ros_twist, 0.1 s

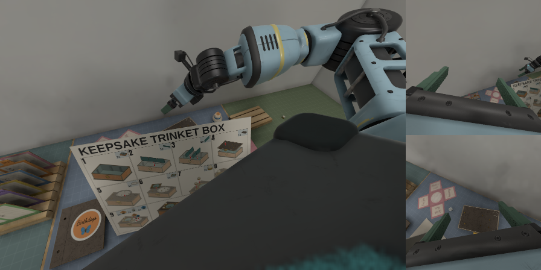R 556 -193 193, 62 28 -73, 42 -91 1, 110. L 339 432 549, 87 -48 -7, -47 -79 -39, 110. Base. Head -34 53. Camera 163 -42 529, 50 -34 -80, -56 -83 0

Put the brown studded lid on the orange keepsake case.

right_twist: {linear: {x: -0.034, y: 0.013, z: -0.196}, angular: {x: 0.02, y: -0.01, z: 0.46}}
right_gripper: {position: 0.110}
left_twist: {linear: {x: 0.000, y: 0.000, z: 0.000}, angular: {x: 0.00, y: 0.00, z: 0.00}}
left_gripper: {position: 0.110}
cmd_vel: {linear: {x: 0.000, y: 0.000}, angular: {z: 0.00}}
head: {pan: 0.00, tilt: 0.00}
